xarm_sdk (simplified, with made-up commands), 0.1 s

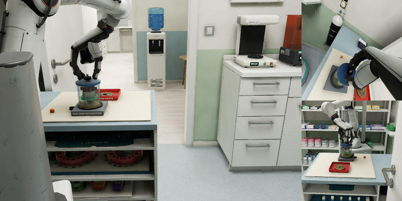R 535 -213 163, 0 1 -100, 52 85 1, 38, tips 21 37 176, 34 96 178, 9 96 177, -14 57 94, -30 55 85. Base. Camera -517 -143 397, 90 -29 -32, -31 -95 -1
arm.set_servo_cartesian([535.0, -213.1, 163.2, 179.7, -0.2, 148.7])
arm.set_gripper_position(237)
arm.move_thumb(21.4, 36.7, 176.1)
arm.move_index(33.6, 96.0, 177.9)
arm.move_middle(9.2, 96.0, 177.5)
arm.move_ring(-14.2, 56.8, 93.7)
arm.move_little(-30.2, 55.2, 84.7)
base.move(0.0, 0.0, 0.0)

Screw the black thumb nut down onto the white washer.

arm.set_servo_cartesian([534.9, -212.9, 162.8, 179.7, -0.5, 148.9])
arm.move_thumb(20.9, 36.0, 176.1)
arm.move_middle(8.7, 95.8, 177.4)
arm.move_ring(-14.3, 56.9, 93.2)
arm.move_little(-30.5, 55.9, 84.3)
base.move(0.1, -0.1, 0.0)
